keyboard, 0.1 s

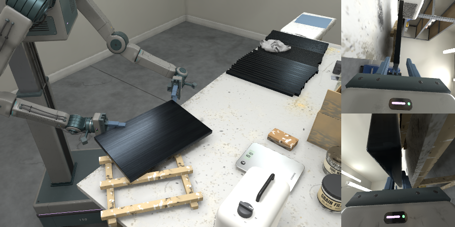R -209 789 922, 100 3 -8, -3 100 5, 18. L 7 782 1117, -17 5 -98, 4 -100 -6, 47. Camera 854, -1 61 79, 100 1 0

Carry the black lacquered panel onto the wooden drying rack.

R> a2 s9 k1 q1 x18 L> d3 r10 w18
